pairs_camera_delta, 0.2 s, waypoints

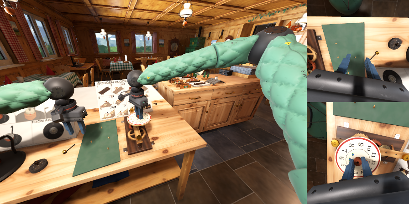R -80 77 598, 0 89 45, -67 -33 66, 22. L -353 137 490, -1 89 46, -100 3 -8, 43. Base. Camera 496, 0 -89 -45

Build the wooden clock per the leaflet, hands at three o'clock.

R: position x=-20 y=+16 z=+5 rotation rx=+0.4 ry=+1.6 rz=+1.3 grip=-21 | L: position x=+0 y=+0 z=+0 | base forward=+0 left=+0 turn_left=+0.0
